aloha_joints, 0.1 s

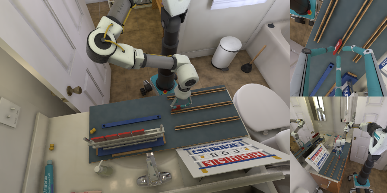R joints 79 51 -113 121 66 -67 92, 450 -199 105, 0 0 -100, 96 -27 0, 28, tips 0 -21 199, 17 10 199, -18 10 199. Torso joints 535. Base. Camera 737 -507 945, -45 16 -88, 42 90 -5
[1.375, 0.895, -1.980, 2.107, 1.149, -1.169, 1.600, 0.16, 0.000, -0.021, 0.199, 0.017, 0.010, 0.199, -0.018, 0.010, 0.199, 0.535, 0.000, 0.000, 0.000]

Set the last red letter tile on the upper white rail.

[1.353, 0.890, -1.992, 2.086, 1.125, -1.147, 1.599, 0.16, 0.000, -0.020, 0.199, 0.017, 0.010, 0.199, -0.018, 0.011, 0.199, 0.535, 0.000, 0.000, 0.000]
